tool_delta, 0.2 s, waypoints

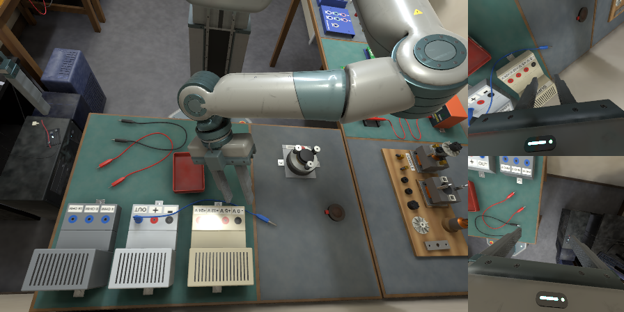R -436 490 329, 0 100 0, -100 0 -1, 128. L 88 540 155, 38 80 -47, 85 -50 -18, 44. Base. Camera 722, 13 89 43, 99 -14 0

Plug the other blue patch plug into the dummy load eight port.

R500500500500500500500 L520525536493509446500 B500500500
